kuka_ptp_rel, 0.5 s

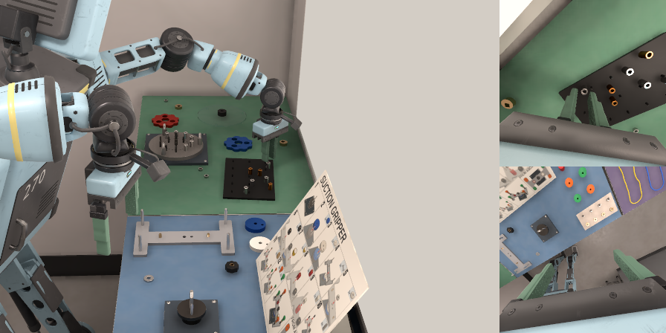R joints -1 135 35 96 132 -91 29, 436 -345 390, 0 0 -100, 0 -100 0, 110. L joints -57 123 44 60 115 -65 -37, 521 579 50, 0 1 -100, -51 -86 0, 21. Torso joints 461. Base. Camera 833 -1208 1047, -18 85 -50, 97 23 4

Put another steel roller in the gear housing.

L: PTP_REL {A1 -2.18, A2 0.48, A3 0.06, A4 -0.14, A5 0.38, A6 2.04, A7 0.21}
